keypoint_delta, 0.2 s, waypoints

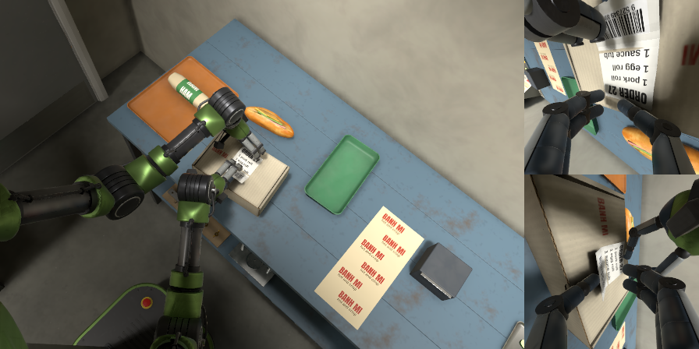R 3 1109 481, 49 54 69, 31 -84 44, 30, tips 0 -25 146, 12 23 147, -12 23 146. L 69 1118 559, 55 79 -28, -50 58 64, 17, tips 0 17 145, 12 -18 146, -12 -18 146. Base. Camera 2071, 7 92 40, 100 -8 0

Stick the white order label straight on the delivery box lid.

R495500494502495502499502498t500503498i500500500m500500500 L499506501489514515512487485t500523504i500500500m500500500 B500500500
